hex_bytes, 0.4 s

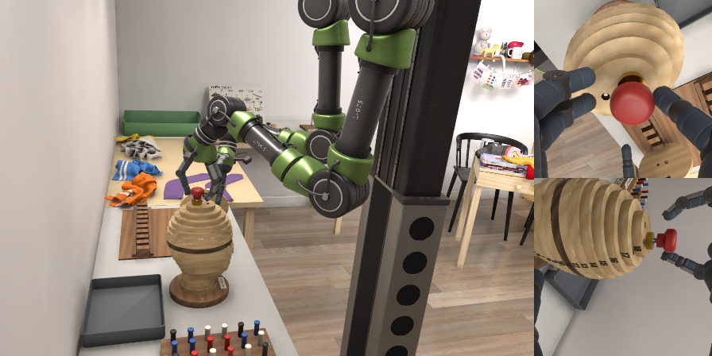R -116 460 1259, -11 35 -93, -4 -93 -35, 126, tips 0 -75 146, 12 74 147, -12 74 147. L -149 436 1110, 0 100 0, -94 0 33, 45, tips 0 33 146, 12 -30 146, -12 -29 146. Base. Camera 740, 2 33 94, 100 -7 0

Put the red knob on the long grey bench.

7FE7FA7F68008008000008008008008008008008008008007E282580780D7FF831ABB80081F8008008008008008008007FC804801
